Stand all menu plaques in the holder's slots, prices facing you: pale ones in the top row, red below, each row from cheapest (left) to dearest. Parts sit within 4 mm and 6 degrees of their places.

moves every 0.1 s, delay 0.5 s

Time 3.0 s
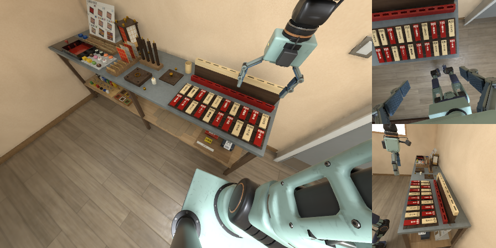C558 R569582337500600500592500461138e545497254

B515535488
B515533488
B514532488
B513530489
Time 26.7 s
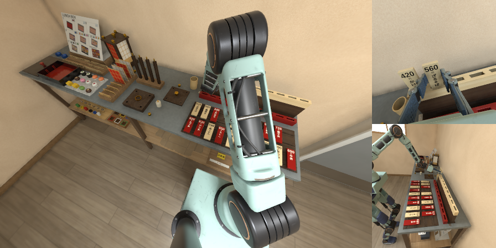C558 R557626426539535585591500458051e524531314

hold
R495498489496498502500
R491497478491496504500
R494495473487494505500
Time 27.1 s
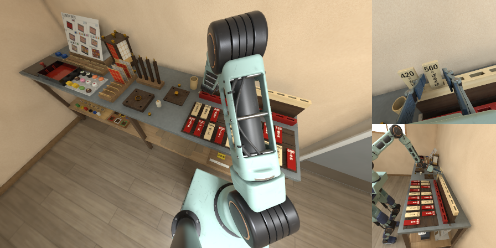C558 R557626426539535585591500458055e524531314

R499496473485492505500
R508496469485491505500
R516496464485491504500
R526496461485492504500
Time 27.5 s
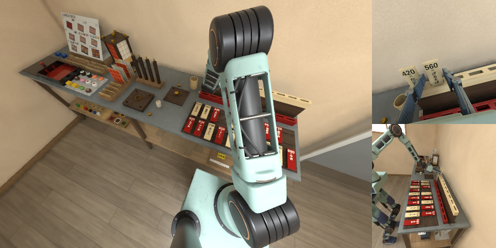C558 R555625421536542584592500461055e525526310

R533497460485494503500
R536498459486496503500
R535498459486498503500
R534499459486500503500
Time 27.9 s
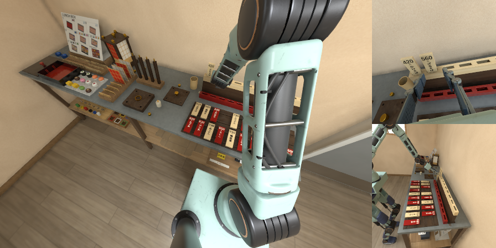C558 R556624410523559577596500471055e532517301

R533501457486501502500
R533503457487502502500
R533506458487502503500
R533511458487503503500
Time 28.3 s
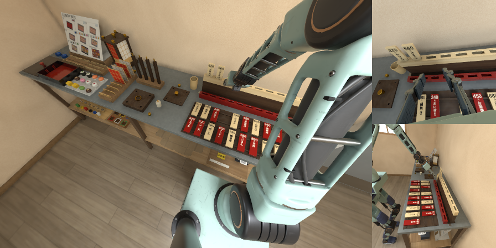C558 R572622390514577563598499479055e549506286

R532515459487503503500
R530518460487503503500
R531519460488504503500
R531518460488504503500
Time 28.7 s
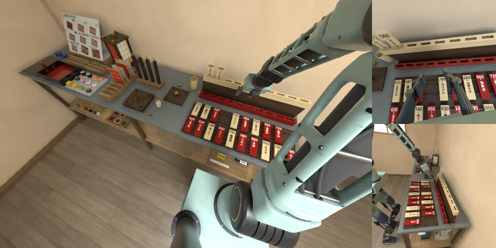C558 R586623371512588546597499478055e554503278

R530518460488503503500
R531519460488503503500e513509512
R531519461488504503500
R531519462488504503500
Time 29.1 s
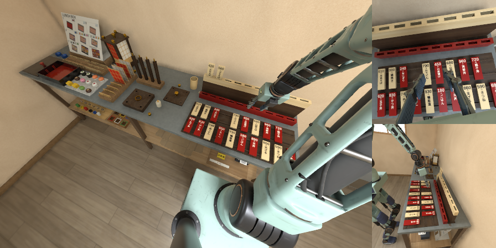C558 R597630355509595530597499474055e558504278

R532519462488504504500
R534520463487504505500
R534522466487503505500
R531525470486502505500
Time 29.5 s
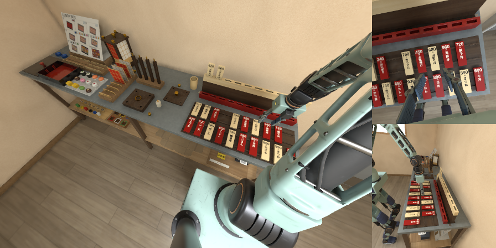C558 R613639335504599511595499468055e566508283

R528527474484502506500
R519528484484501506500
R510525493487500505500
R503515497492500502500
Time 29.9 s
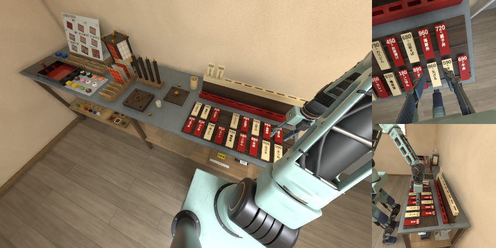C558 R625646321498600494593500464055e574514288

hold
hold
hold
hold
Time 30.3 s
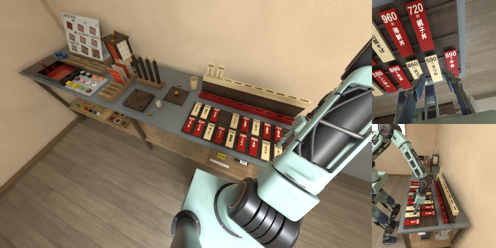C558 R636659311487594470592501462055e589533301

hold
R500500501
hold
R500500501
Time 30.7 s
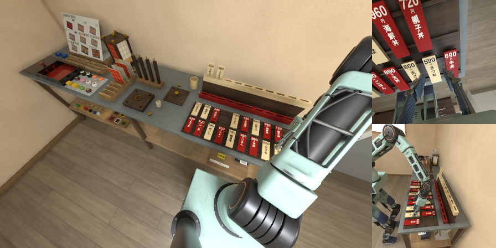C558 R636660311487594468592500462055e589535303

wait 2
R499510501
R498520501
R499524501
R500522500
R500513500
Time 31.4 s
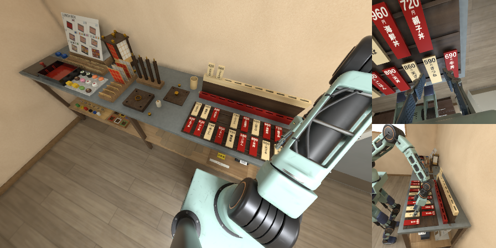C558 R636660311487594468592500462055e589535303

R500504500
hold
hold
hold
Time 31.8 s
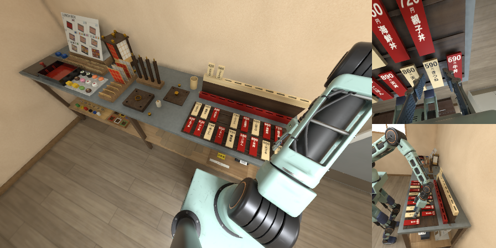C558 R636668311487594468592500462055e591541306

R500500500500499500460
R500500500500499500460
R500500500500500500460
hold
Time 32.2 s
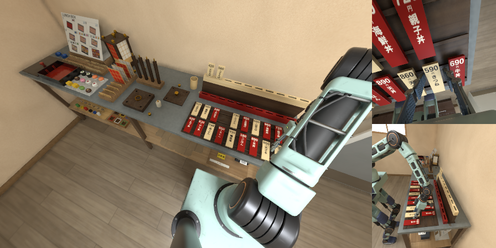C558 R636670311487594468592500462055e592541306

R500500500
hold
R500500500500500500460
R500500500500500500460
R500497500501500500490
R499483501502500500490
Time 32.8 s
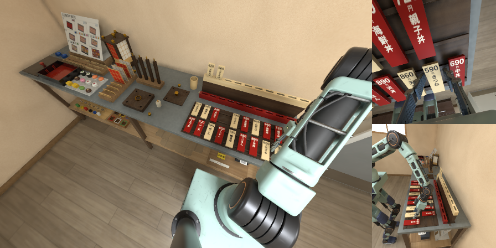C558 R636670311487594468593500462054e592541306

R498468504504500498490
R493463511509500496500
R486465519514499494500
R478468527516499494500
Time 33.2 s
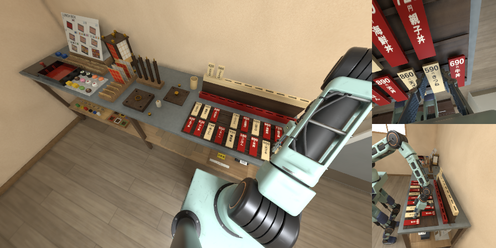C558 R636670311487594468593500462041e592541306

R472470534516498494500
R471473537514498495500
R472475539513498496500
R472476540513497496500
